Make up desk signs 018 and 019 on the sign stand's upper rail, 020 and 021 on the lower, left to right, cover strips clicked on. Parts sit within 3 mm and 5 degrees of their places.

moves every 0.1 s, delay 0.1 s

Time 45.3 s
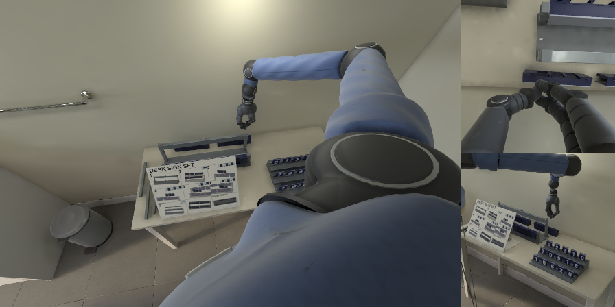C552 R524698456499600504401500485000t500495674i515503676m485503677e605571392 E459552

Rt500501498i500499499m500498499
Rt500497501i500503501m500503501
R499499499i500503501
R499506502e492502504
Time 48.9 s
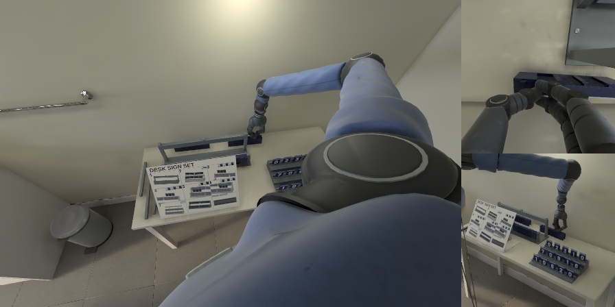C552 R544723459499600505401499487000t500497672i515503675m485503676e608577390 E459552

R525503494t500512493i500490496m500489495
R515503496t500506496i500495498m500494497
Rt500501499i500499500m500498499
Rt500495501i500504502m500503501
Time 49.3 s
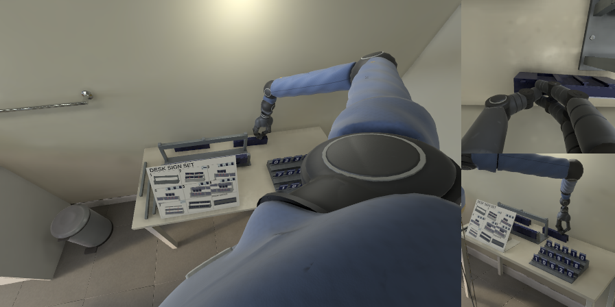C552 R552723458499600505401499487000t500495673i515504675m485503676e614575388 E459552

Rt500494502i500505503m500504502
R502502498t500502500i500499501m500498500
R502496498t500515493i500489496m500488495
R502490497t500521489i500485493m500484492
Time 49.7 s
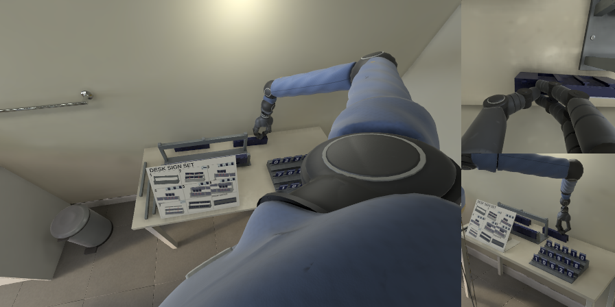C552 R552722458499600505401500487000t500493673i515504676m485504677e614575387 E459552

R500485497501497500500t500508495i500495497m500495496
R499483497500494500500t500485502i500516502m500516501
R498485497500490499500t500472504i500527503m500530502
R498488496500487499500t500471505i500524503
